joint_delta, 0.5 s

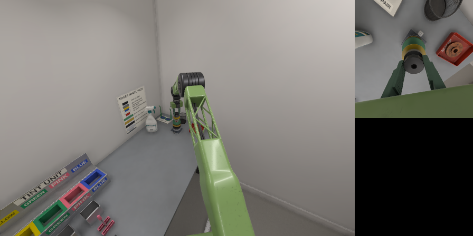R joints -3 56 64 0 59 168, 1077 61 196, 0 0 -100, 26 -96 0, 41. Torso joints 728. Head -7 33. Camera 28 184 851, 83 -10 -55, -12 -99 0

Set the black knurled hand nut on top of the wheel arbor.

R500501502500497486510
